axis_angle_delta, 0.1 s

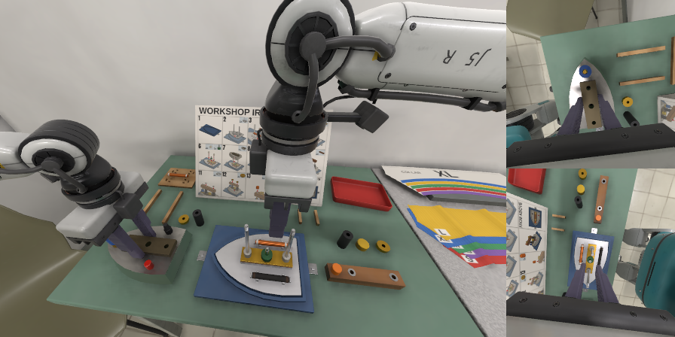R 333 -10 178, 0 0 -100, -100 -1 0, 24. L 317 286 64, 0 0 -100, 100 1 0, 36. Base. Camera 155 11 444, 77 9 -63, 12 -99 0

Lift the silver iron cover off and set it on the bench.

right position: -0.8 0.0 -1.5; rotation: -0.13 -0.99 0.05 0.1; gripper: 1.7
left position: 0.1 0.0 -0.5; rotation: 0.44 0.89 0.09 0.1; gripper: 0.0
base: 0.0 0.0 0.0
